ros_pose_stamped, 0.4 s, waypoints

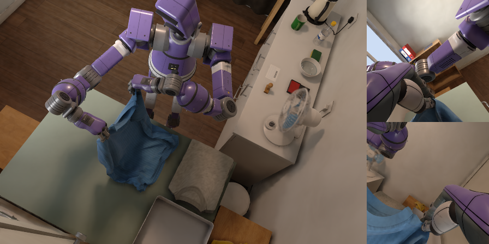R 528 -243 1268, 13 35 -93, 31 87 38, 0, tips 14 39 125, 22 49 125, 6 50 127, -12 47 122. L 295 -159 1266, -4 -27 -96, 21 94 -28, 0, tips 16 -40 125, 21 -51 126, 5 -51 126, -13 -47 122. Base. Camera 941 -74 2426, -41 11 -91, -10 98 16
right_pose: {position: {x: 0.5284, y: -0.2435, z: 1.2676}, orientation: {x: 0.165, y: 0.968, z: 0.188, w: 0.033}}
right_gripper: {position: 0.0000}
right_thumb: {thumb_x: 0.0141, thumb_y: 0.0391, thumb_z: 0.1250}
right_index: {index_x: 0.0217, index_y: 0.0486, index_z: 0.1251}
right_middle: {middle_x: 0.0055, middle_y: 0.0495, middle_z: 0.1266}
right_ring: {ring_x: -0.0124, ring_y: 0.0465, ring_z: 0.1218}
left_pose: {position: {x: 0.2951, y: -0.1586, z: 1.2660}, orientation: {x: -0.106, y: -0.985, z: 0.139, w: 0.007}}
left_gripper: {position: 0.0000}
left_thumb: {thumb_x: 0.0156, thumb_y: -0.0402, thumb_z: 0.1247}
left_index: {index_x: 0.0210, index_y: -0.0510, index_z: 0.1258}
left_middle: {middle_x: 0.0055, middle_y: -0.0510, middle_z: 0.1256}
left_ring: {ring_x: -0.0129, ring_y: -0.0468, ring_z: 0.1215}
base: {forward: 0.0000, left: 0.0000, turn_left: 0.000}

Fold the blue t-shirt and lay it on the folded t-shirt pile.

right_pose: {position: {x: 0.5431, y: -0.2011, z: 1.3109}, orientation: {x: 0.167, y: 0.967, z: 0.191, w: 0.035}}
right_thumb: {thumb_x: 0.0195, thumb_y: 0.0773, thumb_z: 0.1050}
right_index: {index_x: 0.0187, index_y: 0.0288, index_z: 0.1155}
right_middle: {middle_x: 0.0049, middle_y: 0.0363, middle_z: 0.1195}
right_ring: {ring_x: -0.0124, ring_y: 0.0472, ring_z: 0.1218}
left_pose: {position: {x: 0.3055, y: -0.1142, z: 1.3097}, orientation: {x: -0.072, y: -0.984, z: 0.165, w: 0.008}}
left_gripper: {position: 0.0003}
left_thumb: {thumb_x: 0.0202, thumb_y: -0.0762, thumb_z: 0.1050}
left_index: {index_x: 0.0187, index_y: -0.0278, index_z: 0.1141}
left_middle: {middle_x: 0.0048, middle_y: -0.0400, middle_z: 0.1191}
left_ring: {ring_x: -0.0128, ring_y: -0.0476, ring_z: 0.1214}
base: {forward: 0.0003, left: 0.0007, turn_left: 0.000}
